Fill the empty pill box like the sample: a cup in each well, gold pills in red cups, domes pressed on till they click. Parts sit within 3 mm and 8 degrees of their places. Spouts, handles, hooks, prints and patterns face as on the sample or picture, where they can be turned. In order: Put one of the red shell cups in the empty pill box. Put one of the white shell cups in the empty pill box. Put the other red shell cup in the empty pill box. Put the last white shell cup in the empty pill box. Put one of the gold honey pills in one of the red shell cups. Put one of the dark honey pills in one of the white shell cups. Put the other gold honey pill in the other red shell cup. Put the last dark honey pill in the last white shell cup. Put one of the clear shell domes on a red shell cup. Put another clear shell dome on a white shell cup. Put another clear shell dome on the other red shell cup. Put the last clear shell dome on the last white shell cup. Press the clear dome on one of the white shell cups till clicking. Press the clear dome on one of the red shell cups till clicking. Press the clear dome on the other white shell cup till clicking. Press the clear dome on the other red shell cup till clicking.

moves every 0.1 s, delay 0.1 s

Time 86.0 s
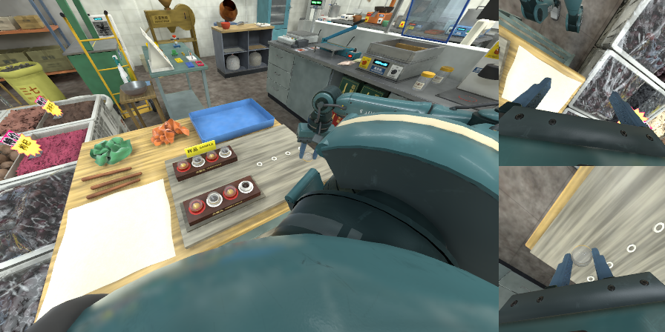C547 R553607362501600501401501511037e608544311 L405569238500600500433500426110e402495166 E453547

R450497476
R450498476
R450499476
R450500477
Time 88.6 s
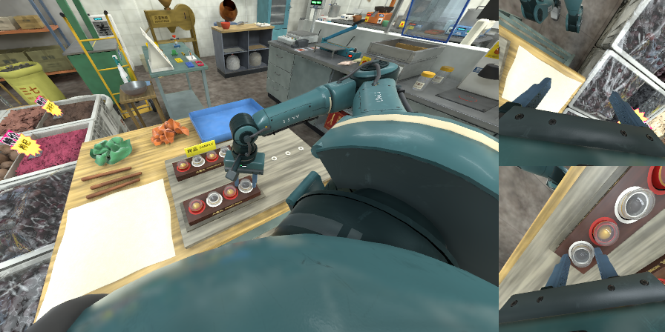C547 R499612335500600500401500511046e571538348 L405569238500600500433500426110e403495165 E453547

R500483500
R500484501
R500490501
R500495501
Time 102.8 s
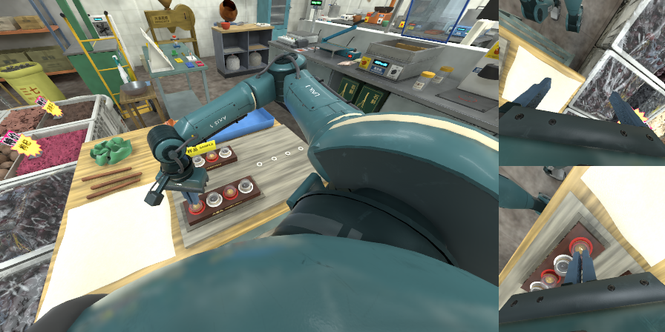C547 R461608316500600500401500511005e524536354 L405569238500600500433500426110e402495166 E453547

hold
R502501500
R502497500499500499540
R501497500499500500540
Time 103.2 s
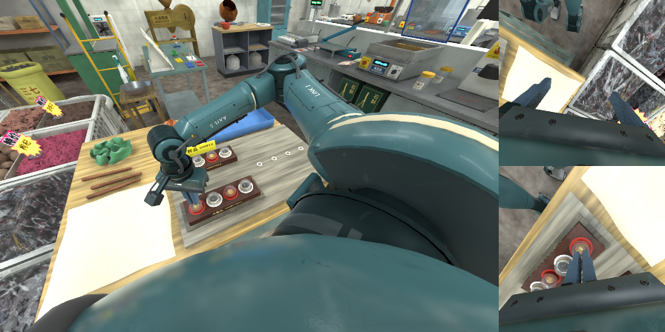C547 R461607316500600500401500511005e524536353 L405569238500600500433500426110e402495166 E453547

R500498500500500500538
R500499500
hold
hold
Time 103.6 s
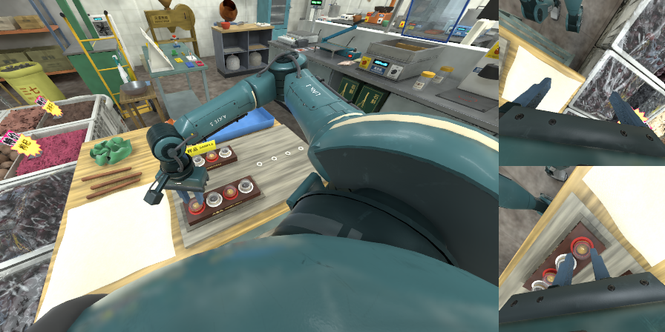C547 R462607316501600500401501511036e524535353 L405569238500600500433500426110e403495166 E453547

hold
hold
R500502500
R500509500
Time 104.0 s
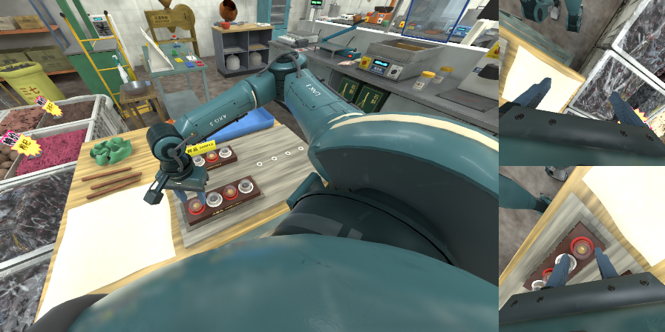C547 R462607316501600500401501511047e524535353 L405569238500600500433500426110e403495166 E453547

R500517500
R500516500
R500510500
R501505499
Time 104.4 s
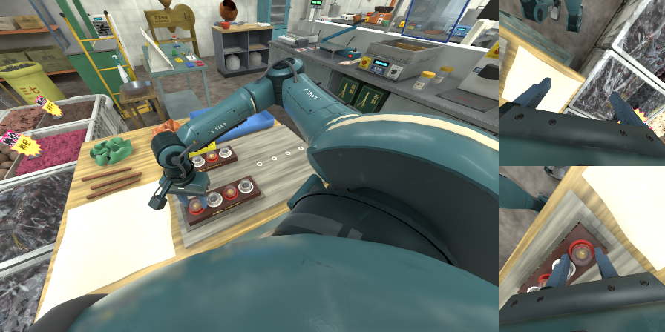C547 R462612316501600500401501511047e524538353 L405569238500600500433500426110e403495165 E453547

hold
R500500500
R500499501500500500489
hold
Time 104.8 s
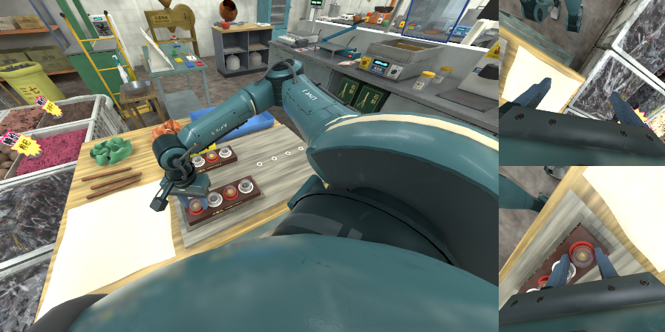C547 R462613316501600500401501511047e524539353 L405569238500600500433500426110e403495166 E453547

R500500500
hold
hold
R500498500
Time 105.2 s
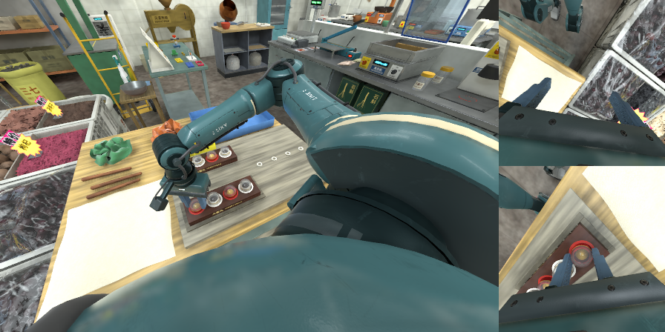C547 R462613316501600500401501511038e524539353 L405569238500600500433500426110e402495166 E453547

R500496500
R499496500
hold
hold
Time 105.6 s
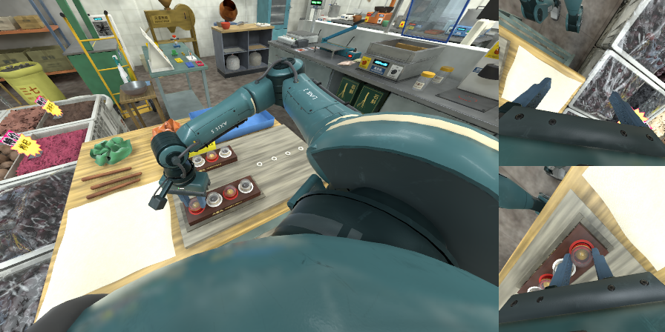C547 R462612316501600500401501511038e524538353 L405569238500600500433500426110e402495166 E453547

hold
R501501500
R501503500
R500503500
R500502500500500501509
R500501500
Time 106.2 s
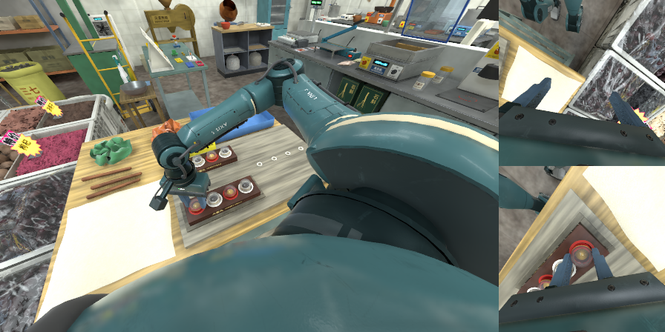C547 R462612316501600500401501511038e524538353 L405569238500600500433500426110e402495166 E453547

hold
hold
R500498500
R500488500
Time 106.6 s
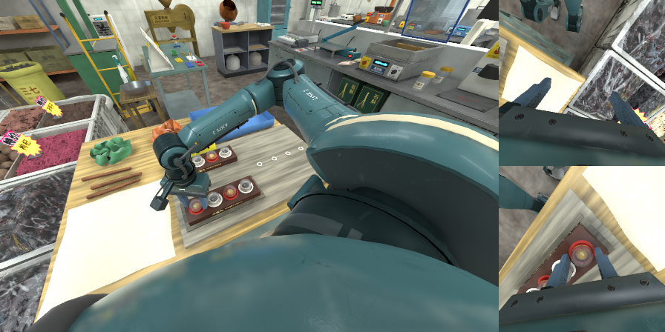C547 R462613316500600500401500511047e524539353 L405569238500600500433500426110e403495166 E453547

R500478500
R500483500
hold
hold
